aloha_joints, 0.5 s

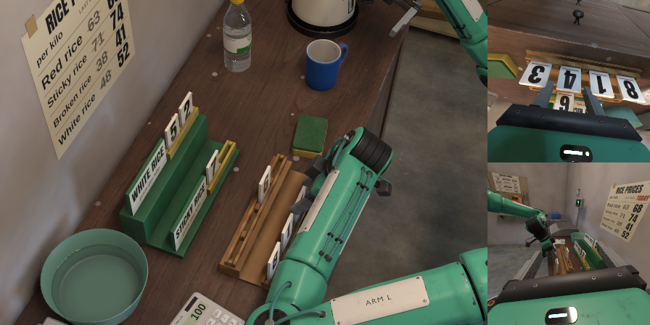R joints 9 34 22 129 -69 76 -49, 444 -255 309, 32 95 -7, 92 -29 28, 110. L joints 70 29 -86 129 42 -98 91, 475 52 87, 49 -3 -87, 7 100 0, 60. Torso joints 600. Camera 306 908 1316, 20 -58 -79, -95 -33 0
[1.213, 0.505, -1.508, 2.255, 0.739, -1.711, 1.591, 0.54, 0.162, 0.587, 0.389, 2.258, -1.196, 1.334, -0.859, 1.00, 0.600]

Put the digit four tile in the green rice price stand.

[1.203, 0.508, -1.517, 2.235, 0.723, -1.691, 1.579, 0.34, 0.162, 0.587, 0.389, 2.258, -1.196, 1.334, -0.860, 1.00, 0.600]
